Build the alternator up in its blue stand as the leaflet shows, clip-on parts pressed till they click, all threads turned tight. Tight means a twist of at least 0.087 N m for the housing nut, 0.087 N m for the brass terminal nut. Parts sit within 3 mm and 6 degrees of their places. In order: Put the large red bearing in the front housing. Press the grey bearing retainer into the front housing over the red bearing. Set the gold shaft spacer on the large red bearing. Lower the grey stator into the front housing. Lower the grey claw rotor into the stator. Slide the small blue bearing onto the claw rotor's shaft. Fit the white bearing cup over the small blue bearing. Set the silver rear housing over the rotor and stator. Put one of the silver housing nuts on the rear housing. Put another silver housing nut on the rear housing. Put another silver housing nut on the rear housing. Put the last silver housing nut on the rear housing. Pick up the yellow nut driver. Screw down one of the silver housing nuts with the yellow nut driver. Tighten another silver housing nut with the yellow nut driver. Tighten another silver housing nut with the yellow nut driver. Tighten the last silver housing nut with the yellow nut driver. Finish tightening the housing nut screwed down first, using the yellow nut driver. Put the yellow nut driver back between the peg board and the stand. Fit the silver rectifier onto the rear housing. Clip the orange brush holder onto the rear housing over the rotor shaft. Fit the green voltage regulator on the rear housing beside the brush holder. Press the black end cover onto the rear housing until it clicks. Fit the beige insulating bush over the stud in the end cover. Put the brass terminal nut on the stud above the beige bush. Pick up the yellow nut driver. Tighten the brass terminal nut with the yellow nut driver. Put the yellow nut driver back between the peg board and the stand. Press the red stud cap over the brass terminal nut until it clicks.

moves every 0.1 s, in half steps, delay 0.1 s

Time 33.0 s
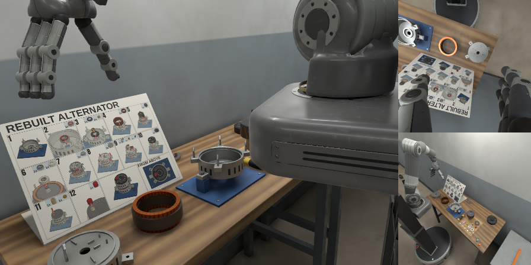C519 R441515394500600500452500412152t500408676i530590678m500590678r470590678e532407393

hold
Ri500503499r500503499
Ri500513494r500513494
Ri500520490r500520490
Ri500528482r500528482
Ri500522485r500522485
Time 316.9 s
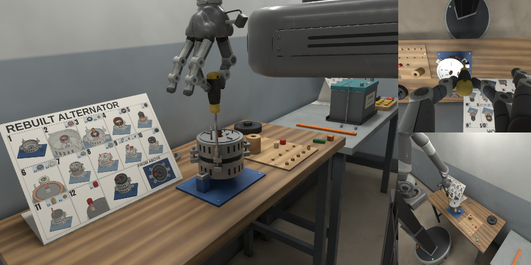C519 R507528436500600500414500448025t500475675i530605671m500523677r470605671e542374398

R500500500500600500500i500492504r500492504
R502500499500602500500i500495502r500492504
R502498499499602498500
R500498500499602498500i500496501r500496502
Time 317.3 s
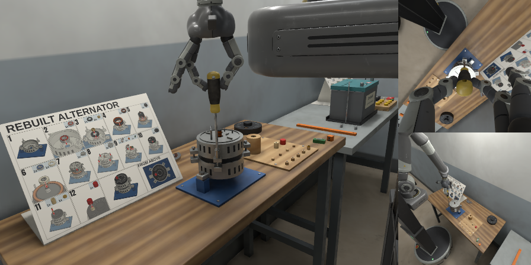C519 R507528436500600500403500525025t500475675i530598675m500523677r470596675e539374396

R500500500500602500500
R500500500500602500500
R500498500500600500500
R500500500500600500500
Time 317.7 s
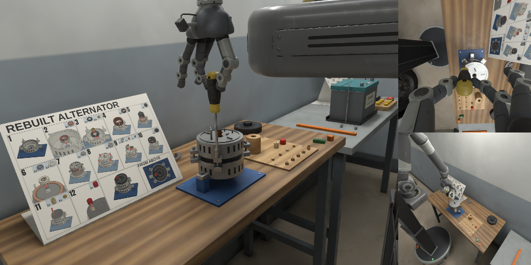C519 R507528436500600500442500582025t500475675i530594676m500523677r470595676e537374394

R499500498500602500500
R499498498499602498500
R500498500499600498500
R500500500500600500500
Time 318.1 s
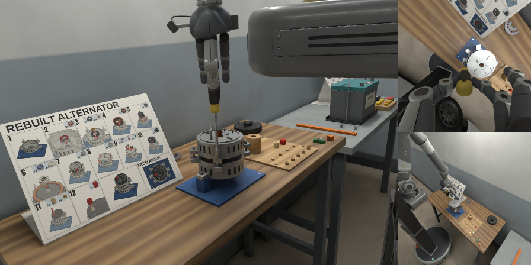C519 R507528436500600500518500598025t500475675i530594676m500523677r470595676e534374392

R502500499500602500500
R502498499500602500500e494500494
R497500499500602500500
R500500500500602500500
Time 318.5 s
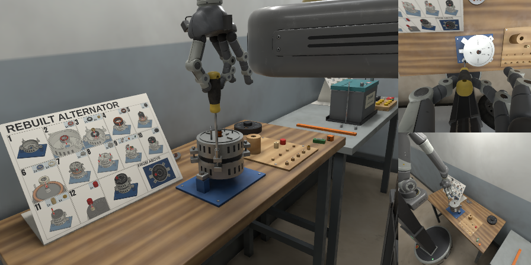C519 R508528436500600500583500556025t500475675i530594676m500523677r470595676e532374390

R500498500500602500500
R499498498500602500500
R498498501502600499500
R500500500502600499500
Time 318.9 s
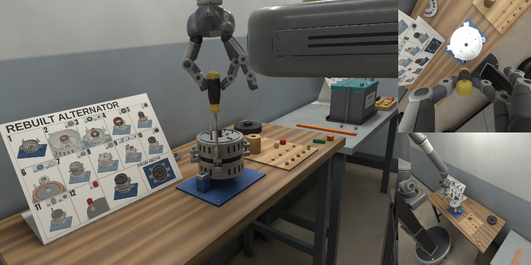C519 R507528436500600500598500479025t500475675i530594676m500523677r470595676e528375388

R500500500500598500500
R500498500500586500500
R501498502500568500500
R500500500500538500500
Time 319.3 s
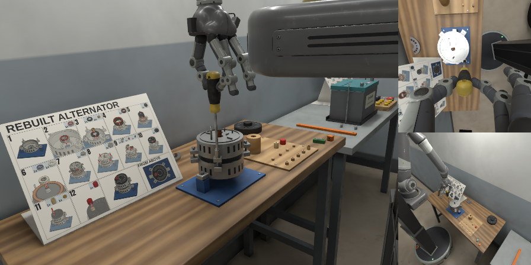C519 R507528436500600500561500421025t500475675i530594676m500523677r470595676e524376385

hold
hold
R500500500500526500500
R500500500500550500500
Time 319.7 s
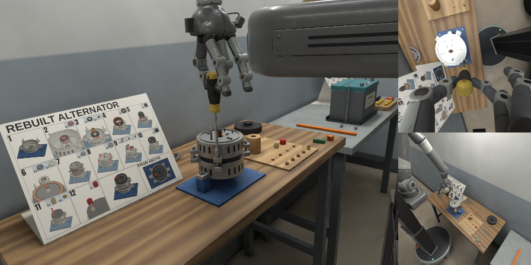C519 R507528436500600500550500413025t500475675i530594676m500523677r470595676e523376384

R500498500500534500500e487504487
hold
R500500500
R500500500502500499500
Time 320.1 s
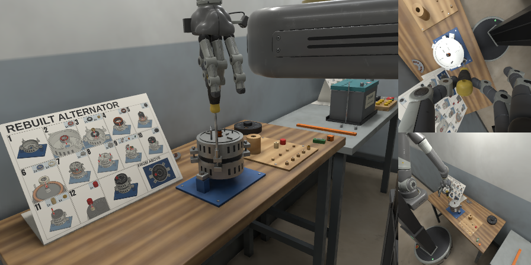C519 R507528436500600499530499405025t500475675i530594676m500523677r470595676e520377382

hold
hold
Rt500524490m500464483
R501500502500498500500t500508497m500487496e495500497
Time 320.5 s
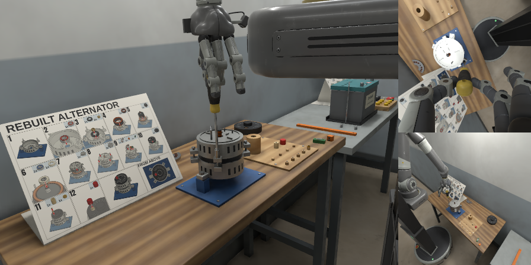C519 R507528436500600500530500405025t500475675i530594676m500523677r470595676e520377382

R500500500500494500500t500499500m500501500e492502496
R500500500500488500500t500498500m500502500e494500496
R500498500501468502500t500497500m500503500
R500498500501442502500t500496500m500503500
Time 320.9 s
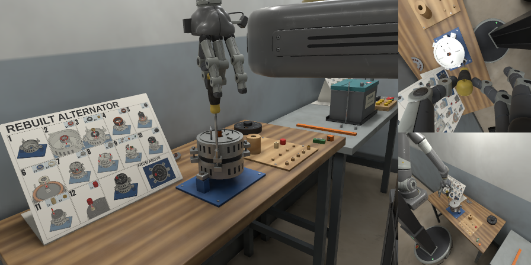C519 R507528436500600500538500408030t500472675i530594676m500526677r470595676e519377381

R502500499500416500500t500494500i500514493m500506500r500515492
R500500500500400500500t500495501i500517491r500517491
R498500501500396500500i500521488r500520488
R500500500500396500500i500515490m500502501r500516489
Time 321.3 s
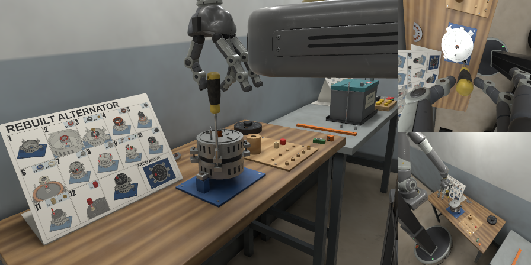C519 R507528436500600500592500461041t500467676i530610668m500531677r470611668e525375385

R500500500500396500500i500512491r500513490
R500498500500396500500i500509493r500509493
R500500500498394501500
R500500500498394501500r500502498
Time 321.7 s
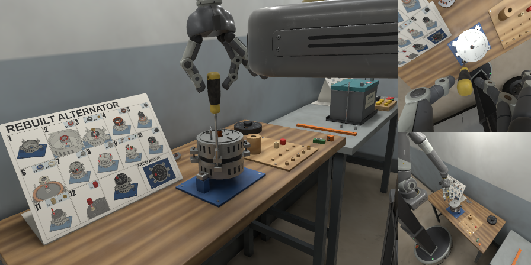C519 R507528436500600500595500532043t500466676i530623658m500533678r470623658e528375387

R500500500500396500500
R500500500500396500500
R500500500500396500500r500501499
R500498500500396500500
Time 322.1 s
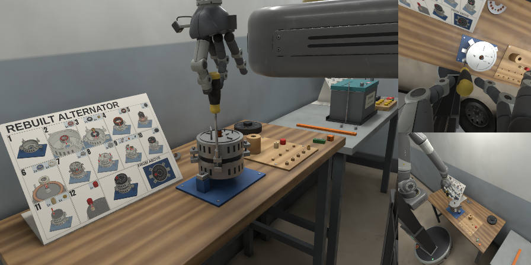C519 R507528436500600500541500591043t500466676i530624657m500532678r470624657e531374390

R502500499498396501500
R502500499498396501500
R500500500500396500500
R500500500500394500500
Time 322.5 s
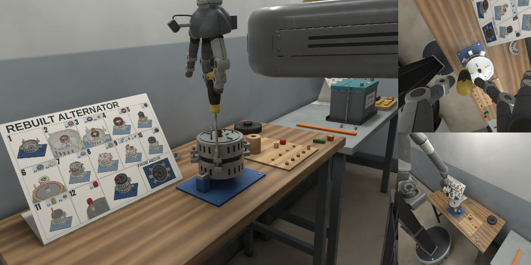C519 R507528436500600500452500588043t500466676i530624657m500532678r470624657e535374393

R500500500500394500500
R501500502500396500500
R501500502500396500500
R500500500500396500500
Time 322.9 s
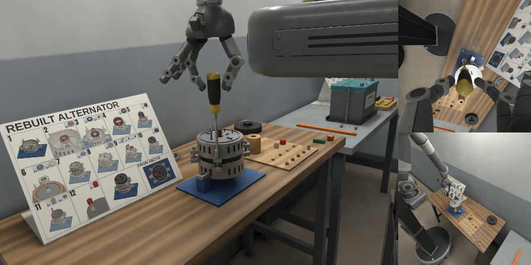C519 R507528436500600500406500533043t500466676i530624657m500532678r470624657e537374394

R500500500500396500500
R500500500500396500500
R500500500500396500500
R500500500500396500500
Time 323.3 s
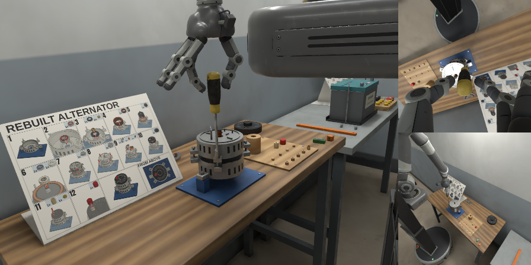C519 R507528436500600500417500445043t500466676i530624657m500532678r470624657e541374397

R500500500500396500500
R500500500500394500500
R500500500500394500500
R500500500499398498500
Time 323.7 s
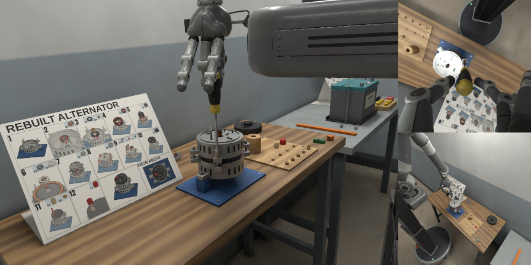C519 R507528436500600500484500401043t500466676i530624657m500532678r470624657e544374399

R500500500499412498500e520502515
R500498500500430500500
R501498502500462500500
R500500500500490500500
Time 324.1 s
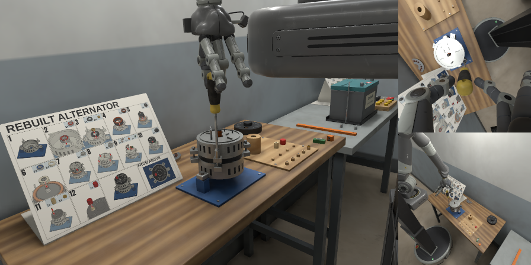C519 R508528436500600500535500406043t500466676i530624657m500532678r470624657e547375401

hold
hold
R502500499t500504500m500495500
R502500499500502500500t500512500m500487500
